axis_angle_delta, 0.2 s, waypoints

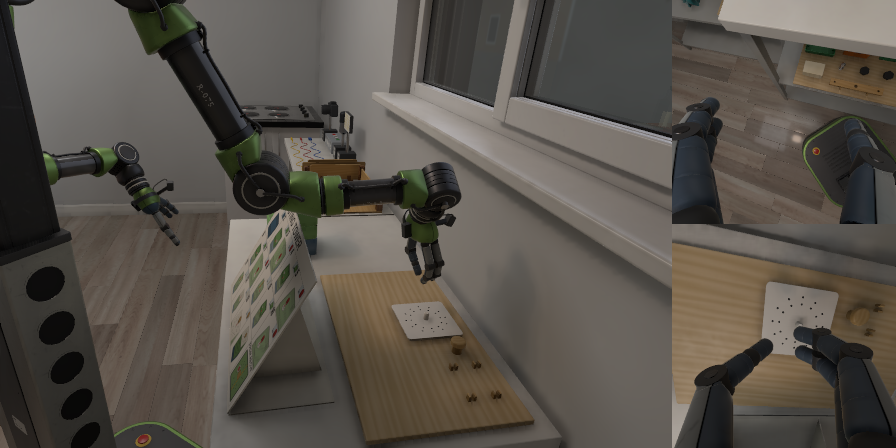R 433 -615 1006, 5 -16 -99, -58 -81 11, 22, tips 0 -20 146, 12 18 147, -12 19 147. L 360 130 947, 51 -19 -84, -60 -77 -19, 126, tips 0 75 145, 12 -74 147, -12 -74 147. Base. Camera -433 -860 1513, 80 44 -41, 50 -86 5

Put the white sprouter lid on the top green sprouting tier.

right position: -1.8 -1.9 -1.6; rotation: -0.37 0.92 0.12 3.5; gripper: 2.2; thumb: 0.0 0.0 0.0; index: 0.0 0.0 0.0; middle: 0.0 0.0 0.0
left position: 0.0 0.0 0.0; rotation: -0.59 0.79 -0.16 0.2
base: 0.0 0.0 0.0
